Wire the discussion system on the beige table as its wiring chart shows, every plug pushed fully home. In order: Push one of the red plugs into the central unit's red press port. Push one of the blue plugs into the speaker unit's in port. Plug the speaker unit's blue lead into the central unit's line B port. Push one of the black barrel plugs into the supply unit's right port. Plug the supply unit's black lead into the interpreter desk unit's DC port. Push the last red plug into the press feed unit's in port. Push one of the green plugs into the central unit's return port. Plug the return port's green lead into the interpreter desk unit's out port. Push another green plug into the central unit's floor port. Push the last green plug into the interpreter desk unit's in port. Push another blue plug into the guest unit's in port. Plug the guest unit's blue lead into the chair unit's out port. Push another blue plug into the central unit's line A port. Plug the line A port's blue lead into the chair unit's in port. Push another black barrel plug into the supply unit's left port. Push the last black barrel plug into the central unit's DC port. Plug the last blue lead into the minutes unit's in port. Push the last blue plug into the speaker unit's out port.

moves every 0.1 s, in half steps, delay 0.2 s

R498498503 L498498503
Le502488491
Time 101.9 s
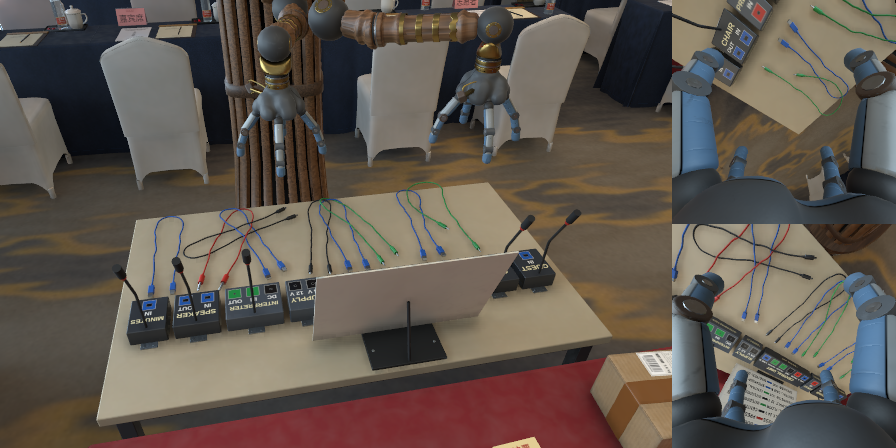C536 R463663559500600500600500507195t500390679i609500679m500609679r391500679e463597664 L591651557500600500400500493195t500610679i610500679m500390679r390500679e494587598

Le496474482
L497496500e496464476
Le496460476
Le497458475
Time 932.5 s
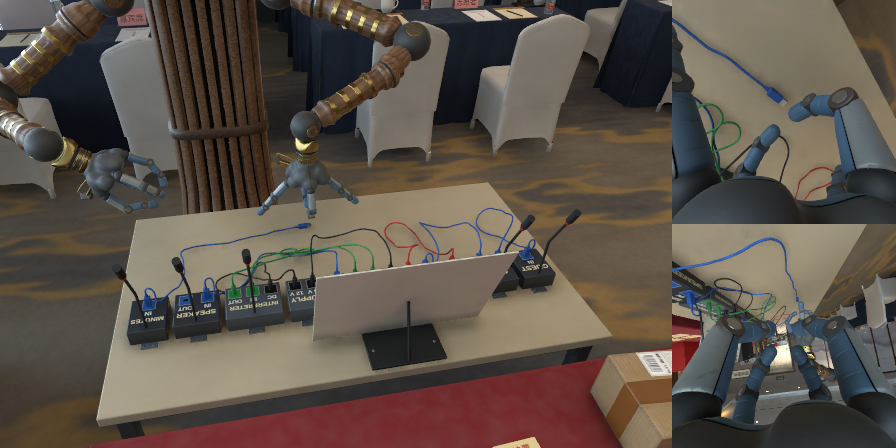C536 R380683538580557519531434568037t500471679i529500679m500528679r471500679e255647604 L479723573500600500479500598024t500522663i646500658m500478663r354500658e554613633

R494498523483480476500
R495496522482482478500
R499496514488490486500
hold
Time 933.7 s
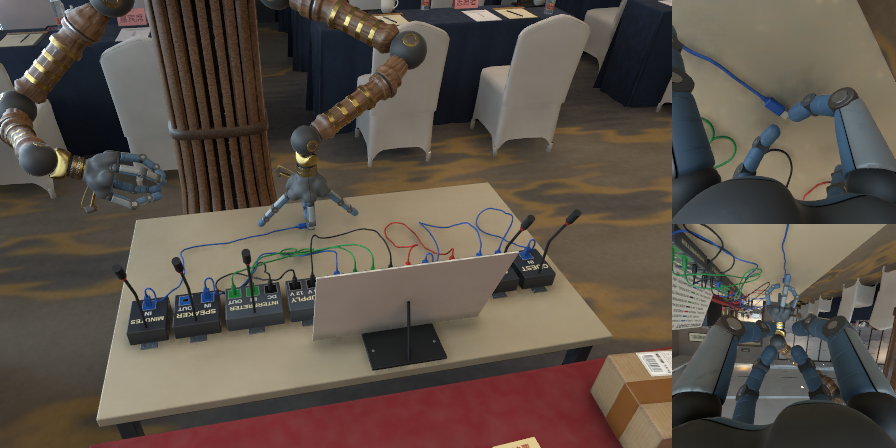C536 R379682544587542526503443582037t500471679i529500679m500528679r471500679e259657612 L478734572500600501480499598024t500522663i646500658m500478663r354500658e552619631

hold
hold
L499502502t500498501m500502501
Lt500496500m500504500
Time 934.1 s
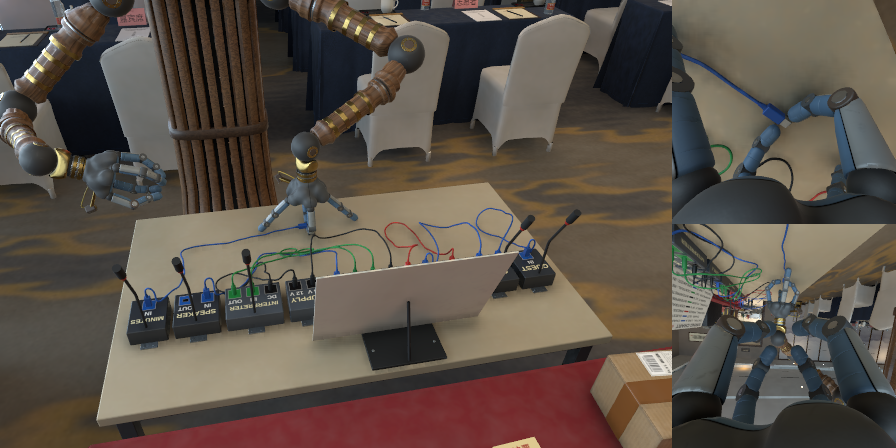C536 R379682544587542526503443582037t500471679i529500679m500528679r471500679e259657612 L478738572500600500480500598023t500521662i646500658m500479662r354500658e551622631

Lt500496500m500504500
Lt500496500m500504500
Lt500496501m500504501
Lt500496501m500504501
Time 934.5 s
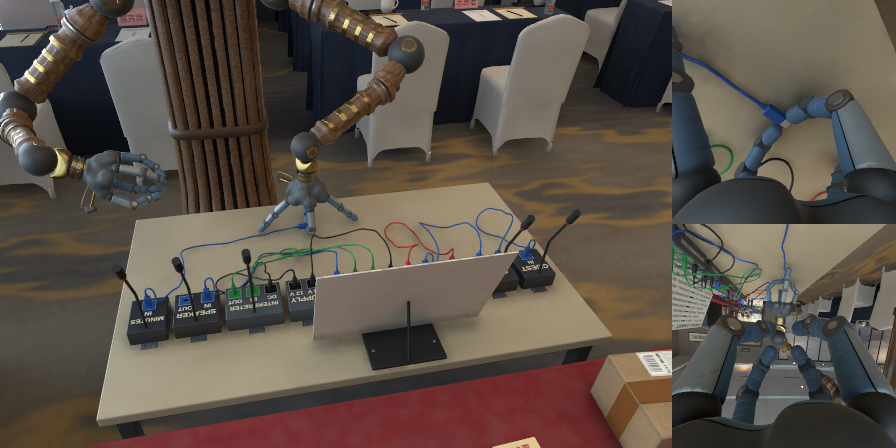C536 R379682544587542526503443582037t500471679i529500679m500528679r471500679e259657612 L478738572500600500480500598014t500516662i646500658m500483662r354500658e551622631

Lt500501500m500499500
Lt500495495i497500503m500509493r502500502
Lt500489490i493500506m500518485r506500505
Lt500485488i493500506m500523480r509500508
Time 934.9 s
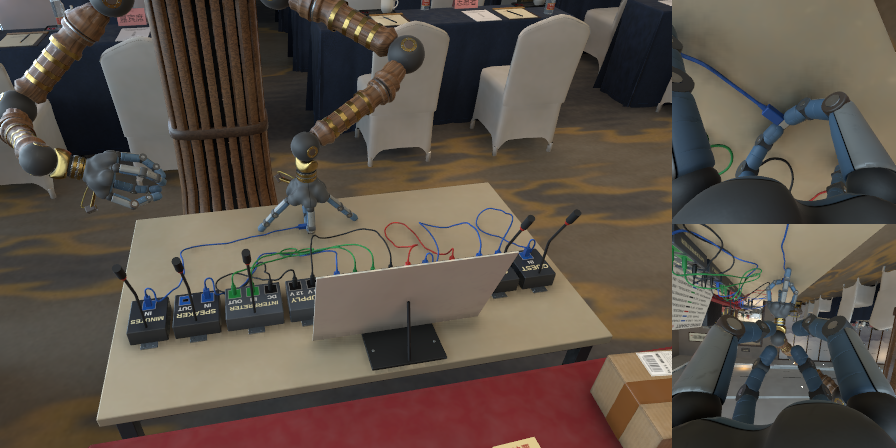C536 R379682544587542526503443582037t500471679i529500679m500528679r471500679e259657612 L478738572500600500480500598010t500514662i646500658m500485662r354500658e551622631

L500498503i492500506r508500507
L498484503t500485488i492500506r508500506
L494470501499502502500i492500506m500524480r509500507
L485458496499502504500i492500505r506500504e505478494
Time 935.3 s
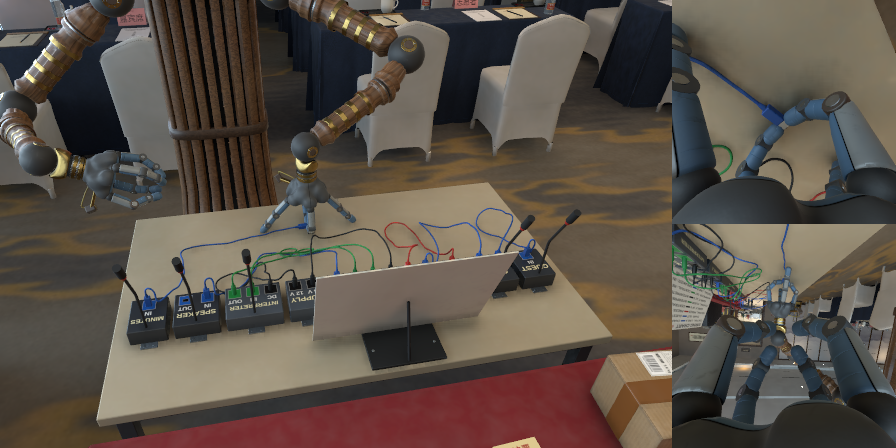C536 R379682544587542526503443582037t500471679i529500679m500528679r471500679e259657612 L478737572500600500480500598008t500514661i637500665m500485661r364500666e551621631

L473452492501500511500i492500505e505476491
L457446487502502520500i492500505
L445440482502502527500i492500505r498500499
L438436479502502530500i493500504
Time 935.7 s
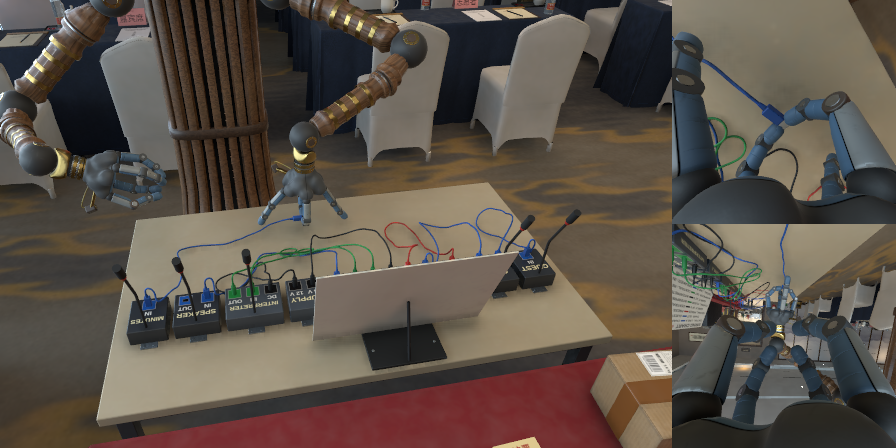C536 R379682544587542526503443582037t500471679i529500679m500528679r471500679e259657612 L472726570492600501482498598008t500514662i627500672m500486662r374500673e552617631

R505500504501498498500 L433436478504502531500
R531504509503498490500e521518496 L433436478502502532500
R562508516503500480500e540540504 L433436478502502532500i498500501
R574510520503500477500e551554510 L433436478502502532500
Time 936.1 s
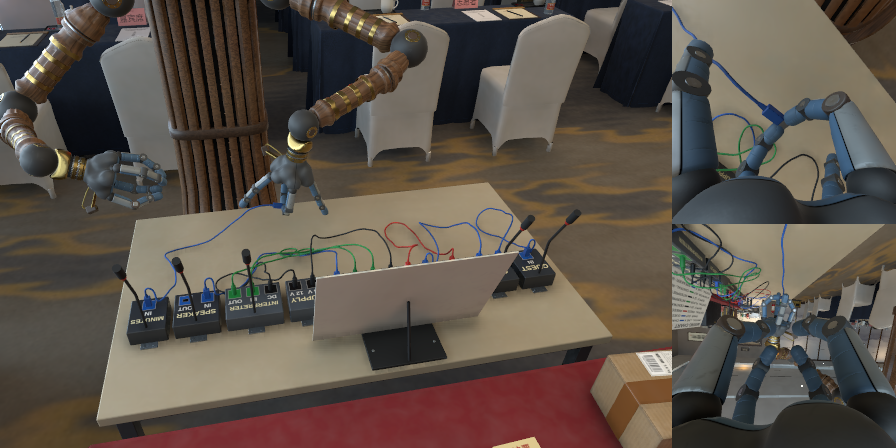C536 R382682545588539527500442581037t500471679i529500679m500528679r471500679e261659611 L457712565469595503485492598008t500514662i620500675m500486662r372500672e552618631

R575510521504500475500e557556512 L433438478501502531500
R574508520504500475500e561554513 L433438478501502531500
R574508520506502477500e564552515 L438440479502502530500
R574510520506502477500e566550516 L459464488500502520500
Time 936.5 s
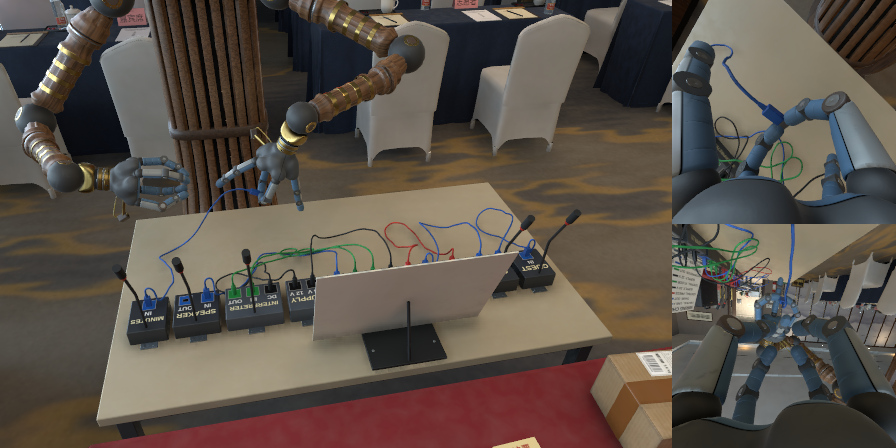C536 R399684548593521529489441580037t500471679i529500679m500528679r471500679e273671614 L441698560449586505489487598008t500514662i619500676m500486662r372500672e550622630

R569510519503502477500e563544514 L487488497
R543504513501500486500e539526508
R512500507501500496500
L499500502
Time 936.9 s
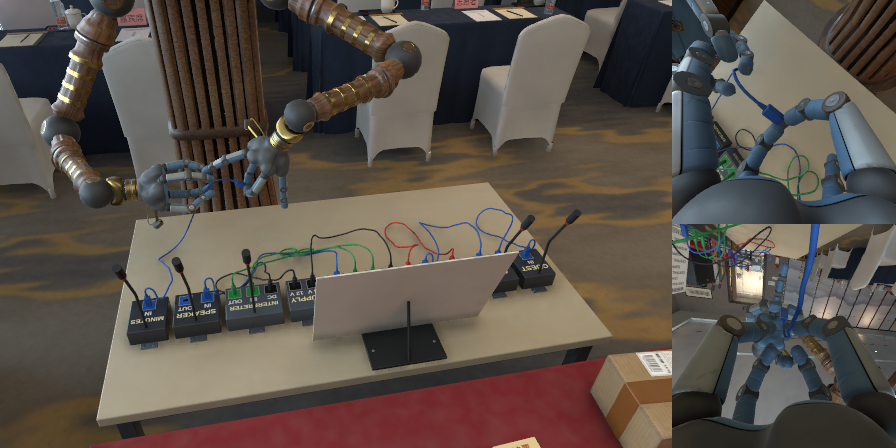C536 R413685552596506529480440578037t500471679i529500679m500528679r471500679e284678617 L436693558442581506491486599008t500514662i619500676m500486662r372500672e549625629

hold
hold
hold
R507498501488494499500t500495500i505500500m500505500r495500500
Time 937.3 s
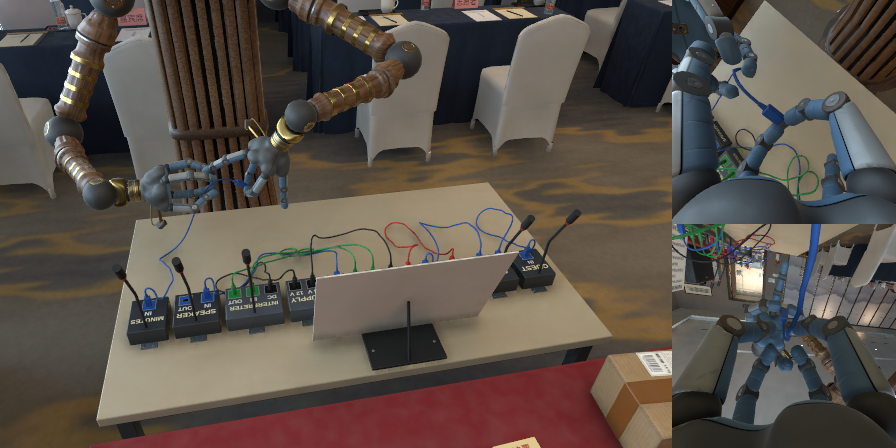C536 R413685552596505529480440578037t500471679i529500679m500528679r471500679e285680617 L436693558441581506491486599008t500514662i619500676m500486662r372500672e549625629

R514496501477486497500
R517494501475482496500
R517496501475482496500m500502500
R519496505474482495500e517484450
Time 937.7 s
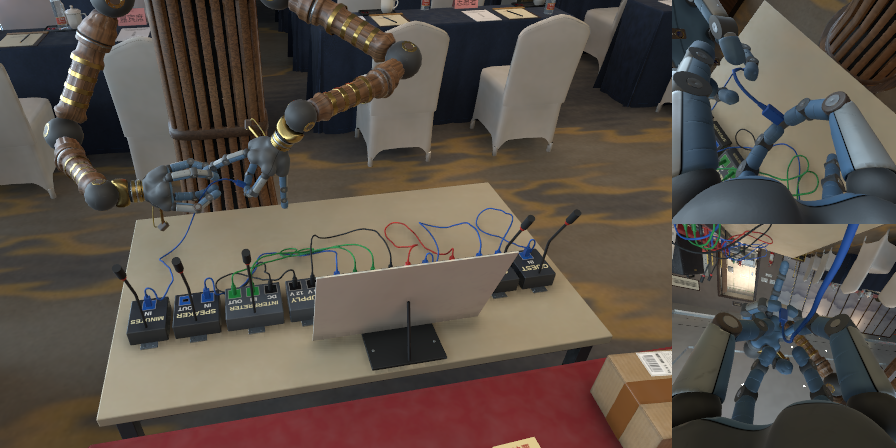C536 R415685552594508535474450582046t500467679i533500679m500532679r467500679e287679613 L436693558441581506491486599008t500514662i619500676m500486662r372500672e549625629

R521498509477482494500e519484454
R526500513485490496500e519494472
R530502514e517502488
R533504516e517506495
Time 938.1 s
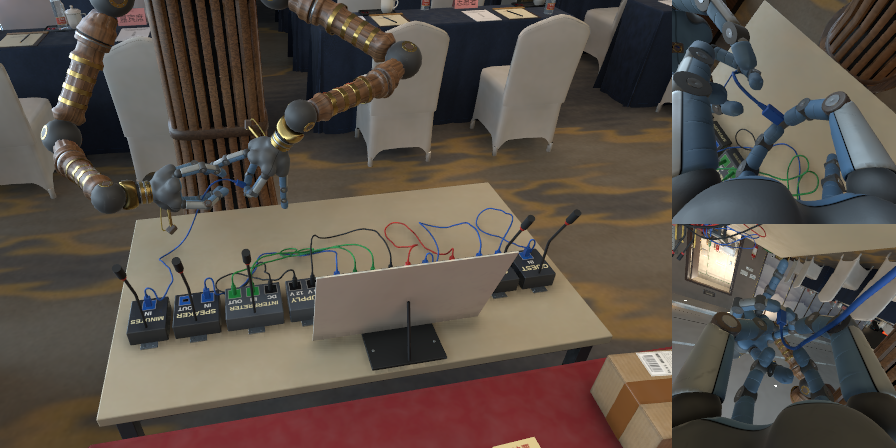C536 R420685553588511545460466585047t500466679i534500679m500533679r466500679e292676602 L436693558441581506491486599008t500514662i619500676m500486662r372500672e549625629

R534504519t500504500i497500500m500497500r503500500
R526504513t500504499i496500499m500496499r504500499
R515504504t500511495i485500493m500484493r515500493
R510506500t500502500i497500500m500497500r503501500
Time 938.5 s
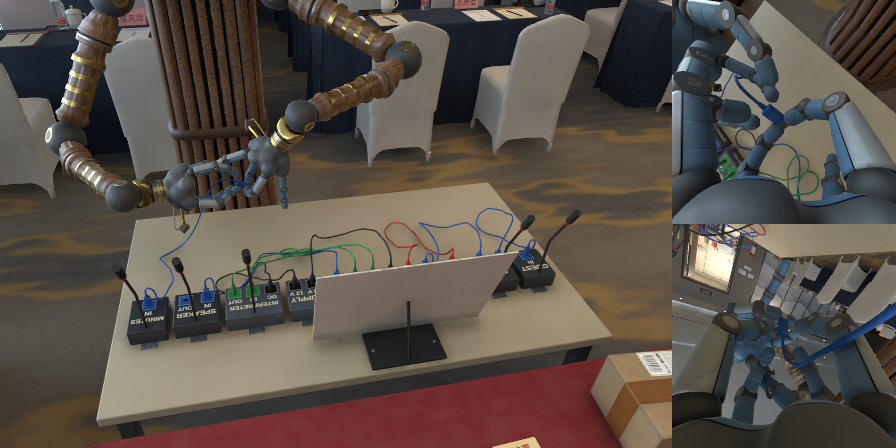C536 R427686556588511545460467585042t500469679i532500679m500531679r468499679e295677602 L436693558441581506491486599008t500514662i619500676m500486662r372500672e549625630

R509504502t500505498i493500497m500493497r507500497
R510504503t500497502i505500503m500505503r495500503
R509504502
Rt500496502
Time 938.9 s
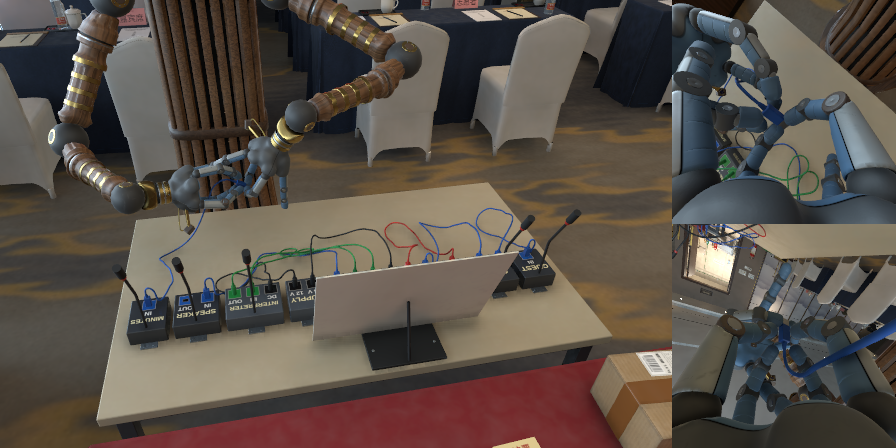C536 R430687556588511545460467586029t500475677i524500676m500524676r476500676e297678601 L436693558441581506491486599008t500514662i619500676m500486662r372500672e549625629

Rt500496502
R500498503t500499502i499500501m500499501r501500501 Li499500500m503524478
Rt500502502i497500501m500496501r504500501
Rt500503501i496500500m500495500 Li498500500
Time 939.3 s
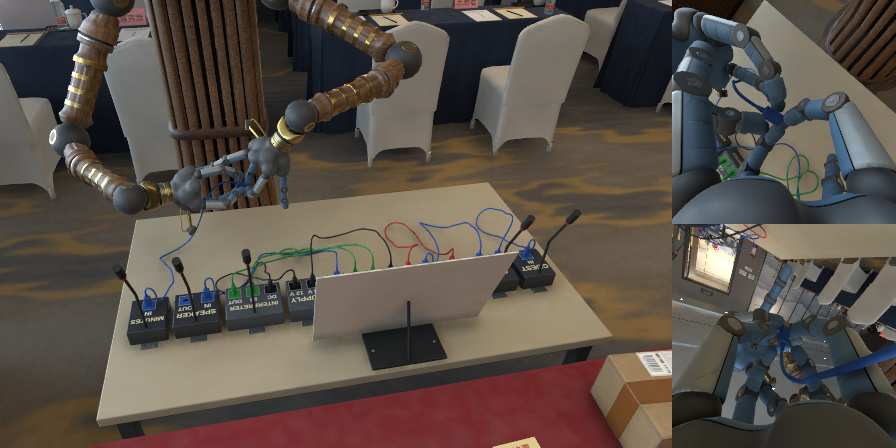C536 R431687556589511545461467586034t500474678i529500678m500528679r471500679e297678601 L436693558441581506490486599008t500513662i619500676m497486662r372500672e549625630

Rt500504501i495500500m500494500r506500500 Li497500501
Rt500505500i495500500m500494500r506500500
Rt500505500i495500500m500494500r506500500
Rt500505500i495500500m500494499r506500499
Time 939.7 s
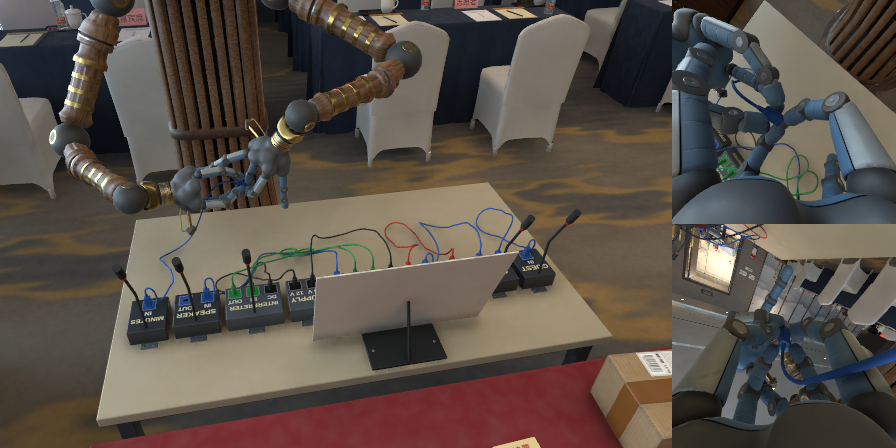C536 R431687556589511545461467586022t500480679i524500679m500522679r477500679e297678601 L436693558441581506490486599008t500513662i616500677m498486662r372500672e549625630

Rt500504500i495500500m500494499r506500499
Rt500499500i495500500m500494500r506500500
Ri494500500m500499500r505500500
Ri499500499m500500499r505500500
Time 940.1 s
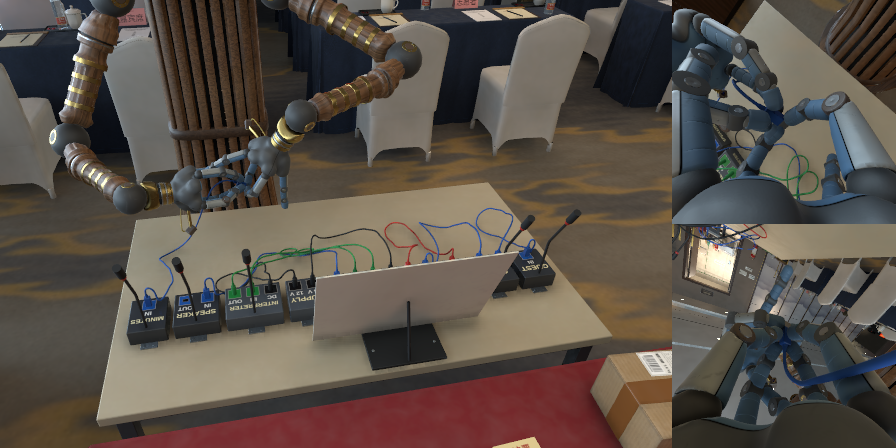C536 R431687556589511545461467586013t500484679i519500679m500517679r484500679e297678601 L436693558441581506491486599008t500514662i615500677m499486662r372500672e549625630

Rr506500500
Rt500506497i489500494m500488494r509500494
Rt500516491i473500484m500474484r523500483
Rt500521486i465500477m500466477r531500475
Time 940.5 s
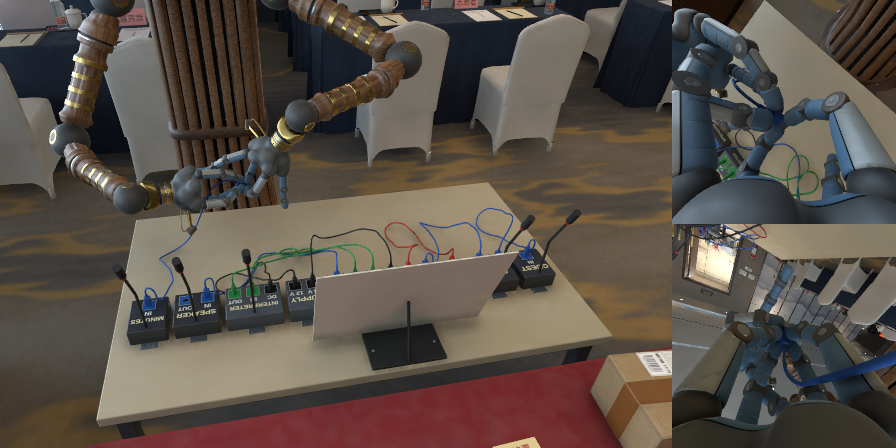C536 R431687556589511545461467586013t500483678i518500679m500516679r488500680e297678601 L436693558441581506490486599008t500514662i615500677m499486662r372500672e549625630

Rt500519488i468500479m500470480r528501479
Lt500486489m504523480
Rt500521487i466500476m500467477r531501477
Rt500524485i462500472m500463473r534501473 L499500502500500500500
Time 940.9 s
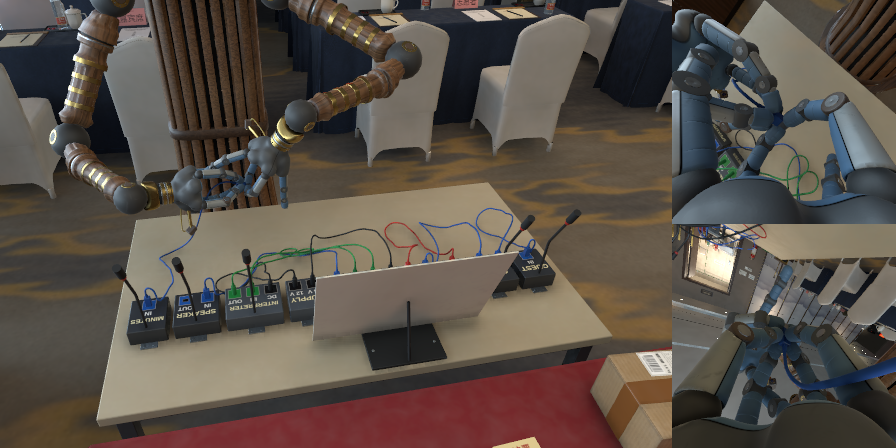C536 R431687556589511545461467586009t500485677i516500679m500513678r489499678e298678601 L436693558441581506490486599005t500512660i615500677m499488660r372500672e549625629

Rt500526482i459500468m500460469r538501469
Rm500460468
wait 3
Lm504522482
R498498503
hold
hold
R497500500 Lt499485488m504523480
R497504500
L499498502
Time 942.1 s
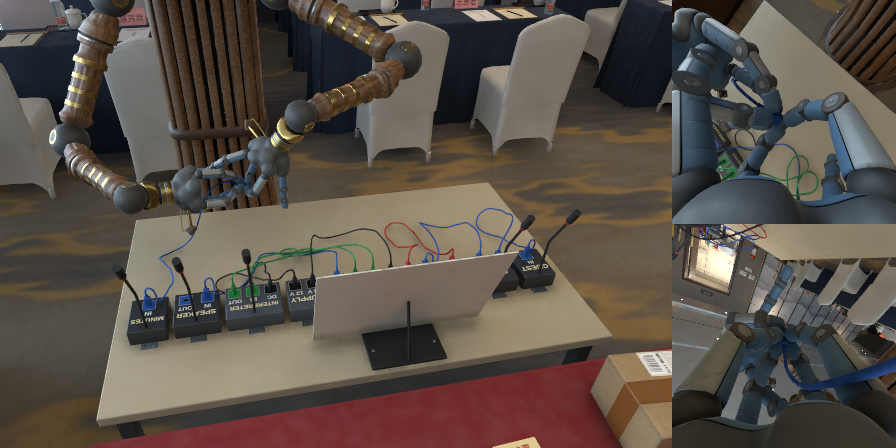C536 R431688556589512545461467586008t500485677i515500678m500513678r490500678e297678601 L436693558441581506490486599005t500512661i615500677m499488660r372500672e549625629

Lt499488491m503519485
Lt500496497m502507495r499500500
Lt500501500m501500500
R499500502t500524484i462500472m500463472r535500472 Lm501499500
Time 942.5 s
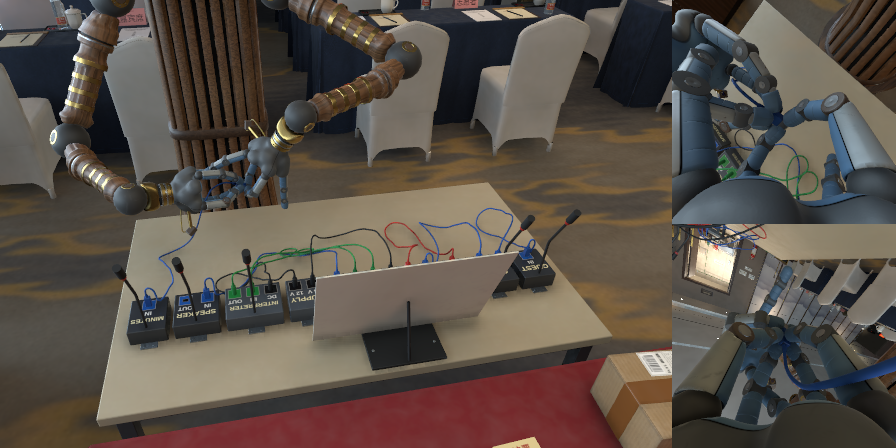C536 R431688556589511545461467586008t500485677i515500678m500513678r490500678e298678602 L436693558442581506490486599005t500512661i615500677m498488660r372500672e549625629

Rt500519488i469500479m500470479r528501479 Lt500502499m501499499r500500501
Rt500518489i470500480m500471480r527501480 Lm501499499r501500501
Lr501500501
hold
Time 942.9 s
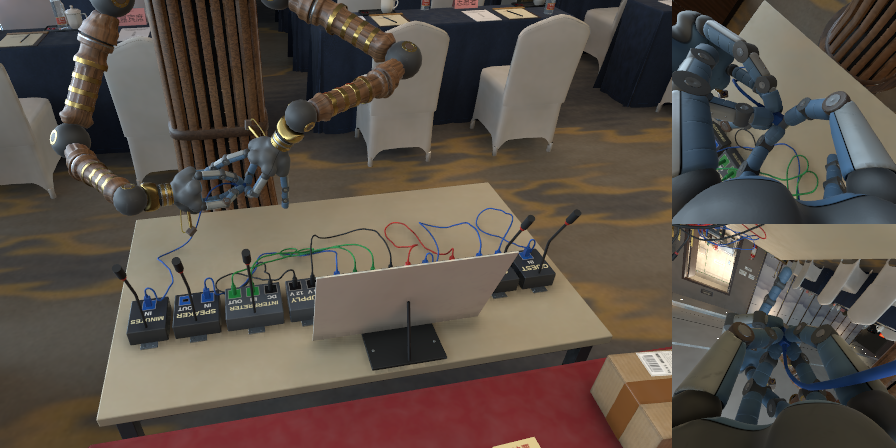C536 R431688556589511545461467586009t500485677i515500679m500513678r490499678e298678602 L436693558441581506490486599010t500515661i615500677m498485661r371500671e549625629

L499496502t500502500m501497499
L506484505t500505501i515500492m502494500r492500494
R499498502502502501500 L518472509i520500489m502493502r486500489
R498498503511508506500e491498505 L520466516t500504501i522500486r487500490
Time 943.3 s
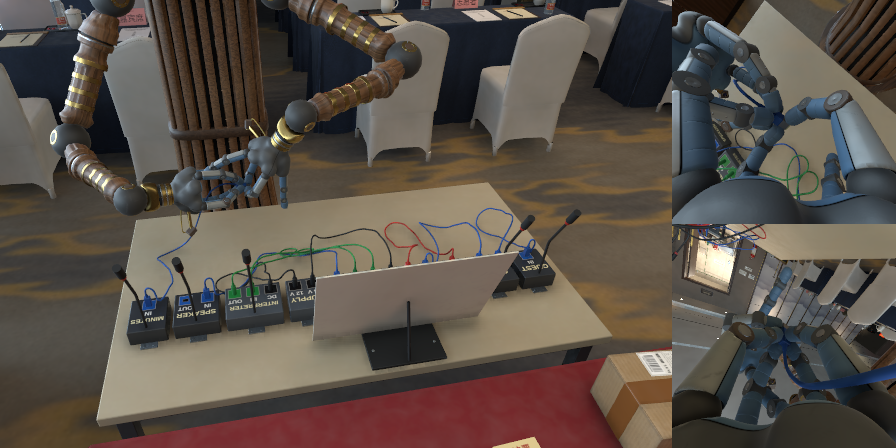C536 R431688556589511545461467586009t500484678i515500679m500513678r489499678e298678602 L436692558441581506491486599014t500517661i616500677m498483660r373500672e549624630

R498498506520516510500 L517464524t500502501i515500489m500498502
R496498505523520513500t500520487i467500477m500469478r529501478 L515466532i511500492m500500501e517480524
R496498505523520513500t500523485i464500473m500465474r533501474 L512468540i507500495e517480526
R496498505524520511500t500525483i461500470m500462471r536501471 L512468543r488500490e518480529
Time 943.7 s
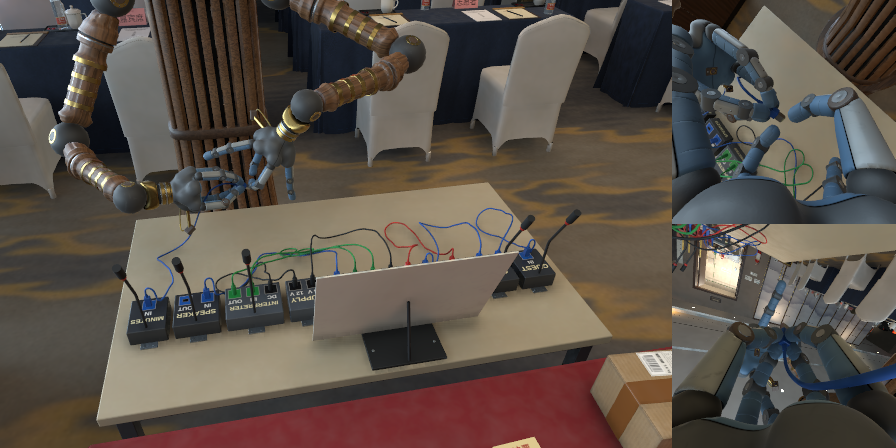C536 R431688556591512539470456585009t500484678i515500679m500513678r489499678e294679606 L441685562441581505490486599024t500521662i640500662m500478663r365500667e553620636

R499498504524520511500t500526482i459500468m500461469r537501469 L512470540i501500499
R499498504525520510500 L506482525r491500492
R498498506525520510500e480496519 L501494508r497500497
R496498505524520509500 Li502500498
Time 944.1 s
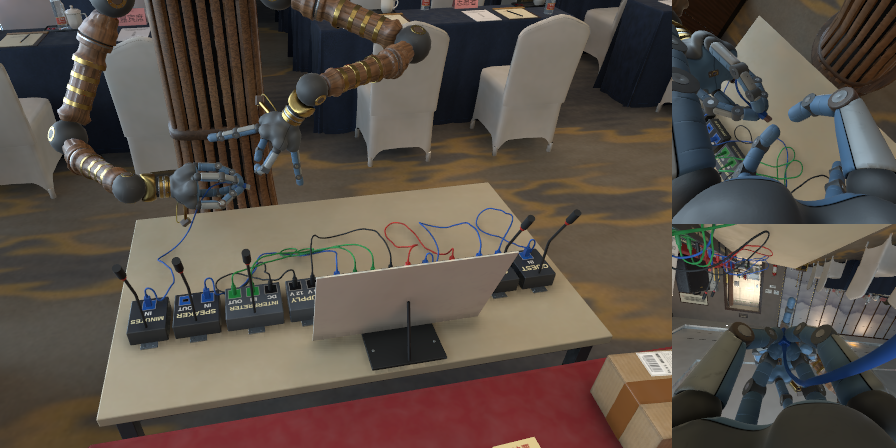C536 R431688556595514528486440579008t500485677i515500679m500513678r490499678e291680611 L443679570441581505490487599024t500522662i645500659m500478663r357500660e556617642

R496498505525520507500 Li503500497
R496498505526520505500t500524484i462500471m501463472r535501472
R498498506525520504500t500525483i461500470m501462471r536501471 L498498503
R498498506525520504500t500526482i460500468m501461469r537501469e479492511
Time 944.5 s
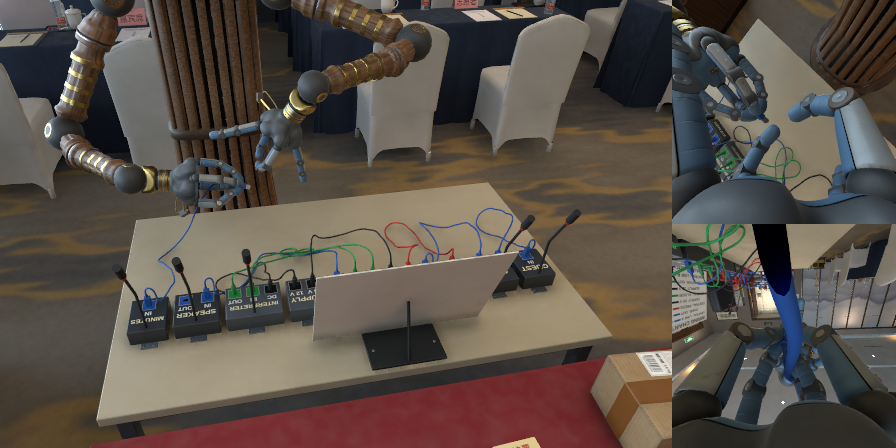C536 R431688556598516514503424564008t500485677i515500679m499513678r490499678e285679618 L444679571441581506490486599024t500522662i644500660m500478663r354500657e557616642

R499498504525520504500t500524484i462500471m500463472r535501472
R498498503525520504500t500525483i461500470m500463471r536501471
R499498504526522503500t500526482i460500468m500461469r537501469
R498500506524522501500
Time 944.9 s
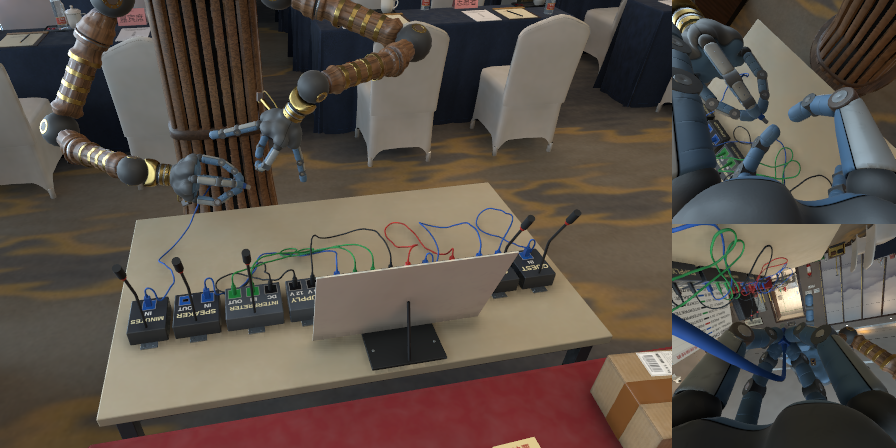C536 R431688557598518502515413547008t500485677i515500679m499513678r490499678e280678621 L444679571441581506490486599024t500522662i644500660m500478663r354500657e557617642

R498500506526522500500
R498498506526522500500
R499498504524522499500t500524484i463500472m501464473r534501473
R499498504525522497500t500526482i460500468m501461469r537501469
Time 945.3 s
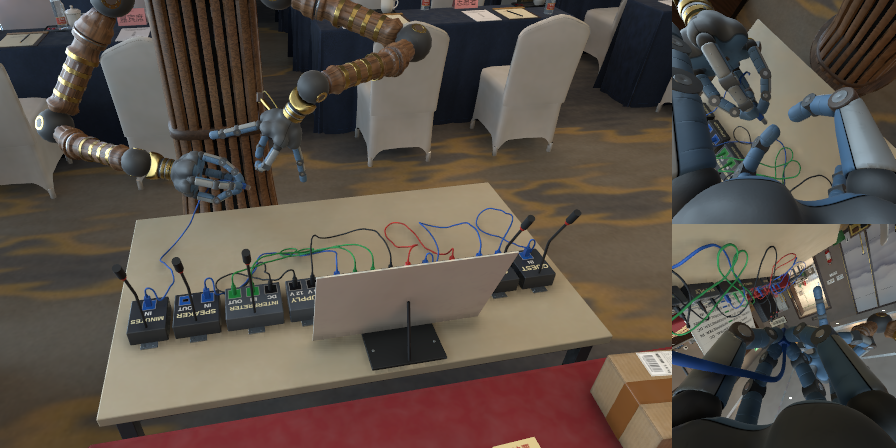C536 R431688557597520489522406525008t500485677i515500679m499513678r490499678e276676625 L444679571441581506491486599024t500522662i644500660m500478663r354500657e557617642

R499498504524520496500t500522486i466500475m501467476r532501476
R499498504514512498500t500518488i470500479m500471480r527501480
hold
hold
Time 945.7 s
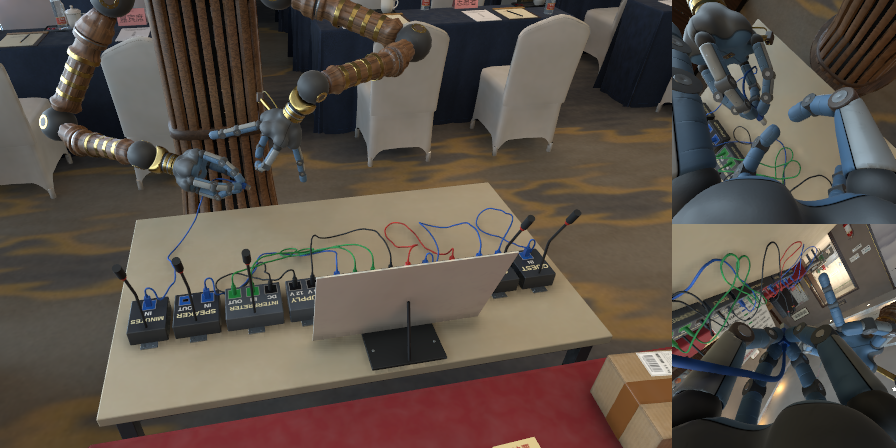C536 R430688557595520478522403505008t500484678i515500679m500513678r490499678e277679632 L444679571441581506491486599024t500522662i644500660m500478663r354500657e557617642

hold
hold
hold
hold
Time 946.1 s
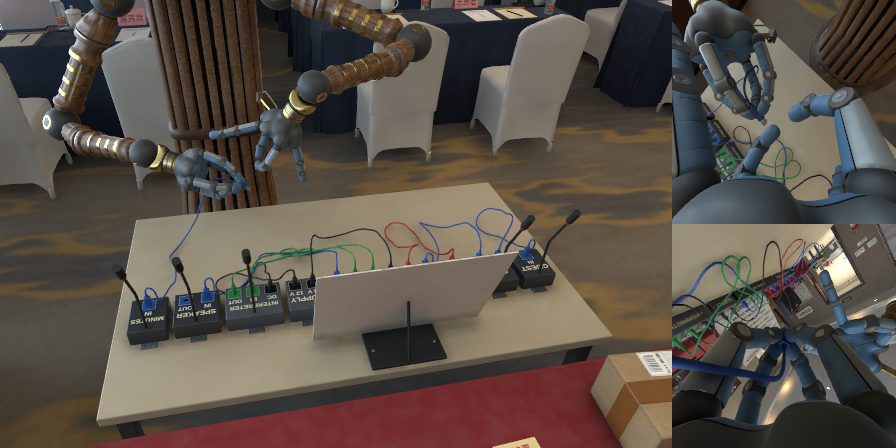C536 R431688557595521478522403504009t500484677i515500679m499513678r489499678e278679632 L444679571441581506491486599024t500522662i644500660m500478663r354500657e557617642

hold
R487498472497500513500 L508504499492510494500
R473500443495500529500 L519510495484522488500
R468502434497500536500 L525514494484526485500
R468502431496500538500t500521486i466500475m501467476r531501476e526500444 L525514494484526485500
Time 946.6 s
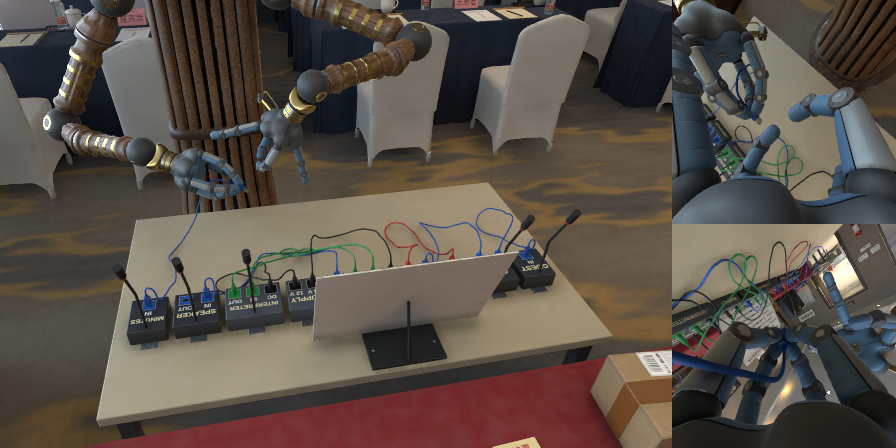C536 R429688553594527477529404505009t500484677i515500679m499513678r489499678e278679631 L445679571444583505496491599024t500522662i644500660m500478663r354500657e557616642

R469500432496500538500t500524484i463500472m501464473r535501473 L524514496484526485500
R470500435497500536500t500527482i460500468m501461469r538501469 L524514496484526485500
R468500434497500536500 L521514496485526483500
R468500434497498536500 L521514496485526483500e499472479
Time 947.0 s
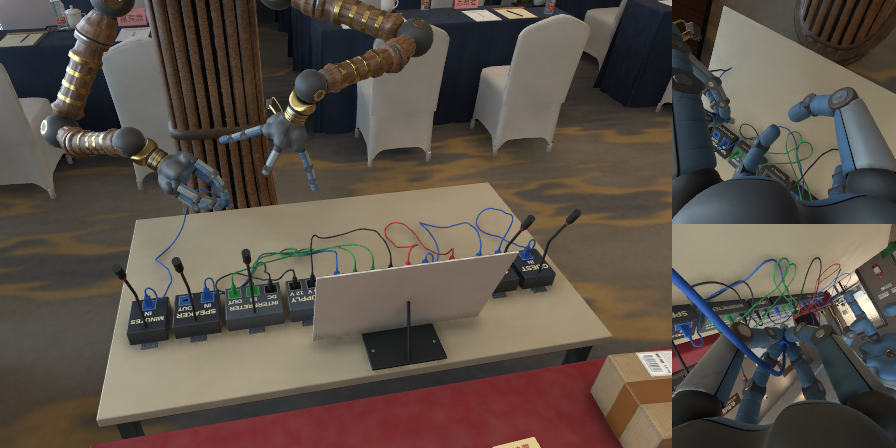C536 R421690536581554477557418508008t500484677i515500679m499512678r490499678e283677613 L452684569456590505518504598024t500522662i644500660m500478663r354500657e557611638

R471502434497496536500t500526482 L525512494487526484500
R471502434497496536500 L525512494487528484500
R472502432497496536500 L524514496490528484500
R475504432497496536500 L524514496491528483500
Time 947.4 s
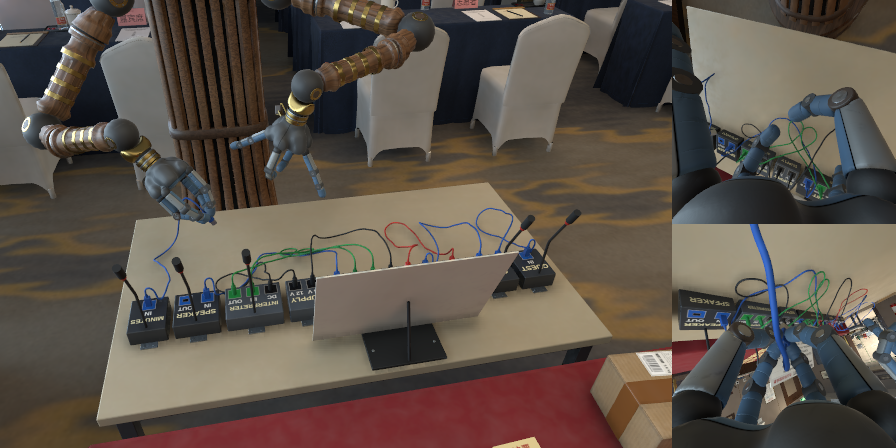C536 R414692522566572479575435511008t500485677i515500679m499512678r490499678e283668596 L457687567466594503537510592024t500522662i644500660m500478663r354500657e557606635

R478514431498496534500t500524484i463500472m501464473r534501473 L522514495491528483500
R481524427500494533500t500521487i466500476m501468477r531501477 L522514497492528484500
R487532423501494531500t500524484i463500472m501464473r534501473e546436422 L524514496492528484500e494476475
R490540423500496528500t500526482i460500468m501461469r538501469e556442429 L525514494492530484500e493474474
